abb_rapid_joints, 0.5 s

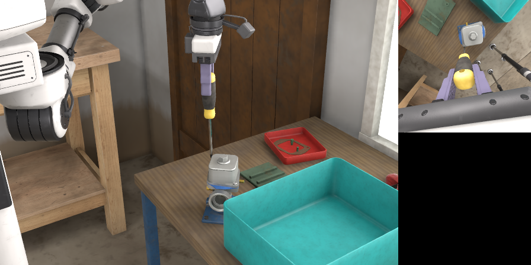R joints -57 114 66 120 57 98 -31, 590 -69 298, -1 0 -100, -63 -77 0, 31. Torso joints 618. Base. Camera 25 -997 758, 44 76 -47, 86 -52 -3
MoveAbsJ [-56.9,113.7,65.9,119.7,56.7,97.7,-30.8], vmax, fine, tool0;
g_MoveTo 31.0;
Set_torso [618.5];
Set_base [0.0,0.0,0.0];

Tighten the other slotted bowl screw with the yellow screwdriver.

MoveAbsJ [-56.1,114.2,65.9,120.1,56.4,96.8,-91.5], vmax, fine, tool0;
g_MoveTo 0.0;
